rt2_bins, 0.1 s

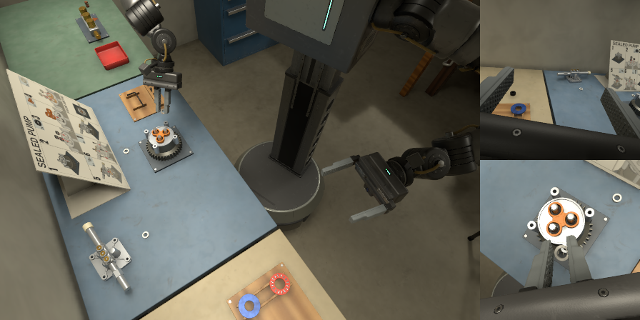R 447 -271 152, 49 24 -83, 44 -90 0, 18. L 457 331 304, 84 -54 -7, -55 -84 -5, 110. Base. Camera 811 324 868, -43 -32 -84, -61 79 1

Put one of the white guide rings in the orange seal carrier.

0 141 129 123 129 129 123 218 128 128 128 128 128 128 0 128 128 128
